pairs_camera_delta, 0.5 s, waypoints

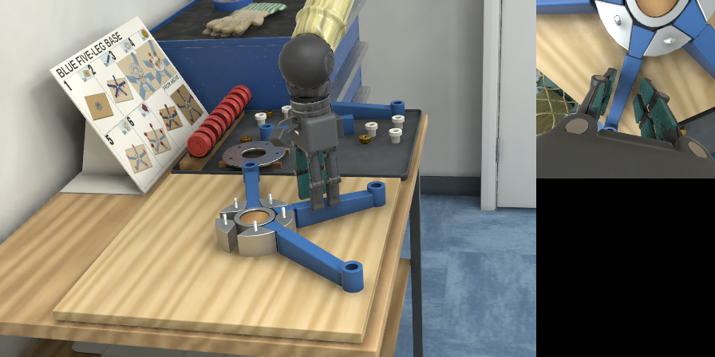R 86 23 1332, 11 90 42, -37 -35 86, 40. Base. Camera 657, -10 -90 -42

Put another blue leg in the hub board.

position x=+10 y=-80 z=+62 rotation rx=+0.7 ry=+3.9 rz=+1.5 | base forward=+0 left=+0 turn_left=+0.0
